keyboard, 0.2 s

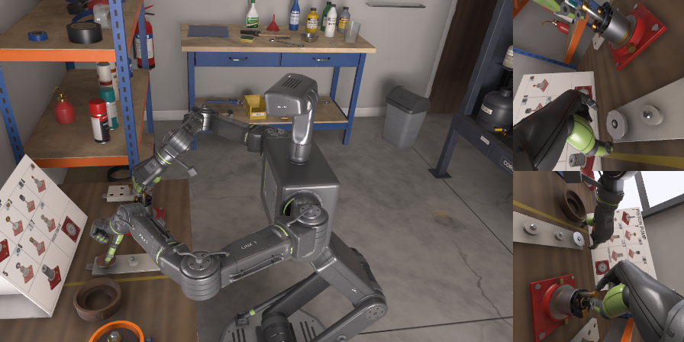R -327 844 1144, -34 90 27, -65 -2 -76, 4, tips 14 32 124, 16 58 125, 7 45 63, -10 43 56, -22 42 51. L -406 926 954, -38 90 -22, 49 0 -87, 47, tips 15 -5 125, 15 -89 126, 6 -44 75, -10 -40 66, -22 -39 60. Base. Camera 992, 3 54 84, 100 -6 0

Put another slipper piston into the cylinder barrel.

R> f6 x4
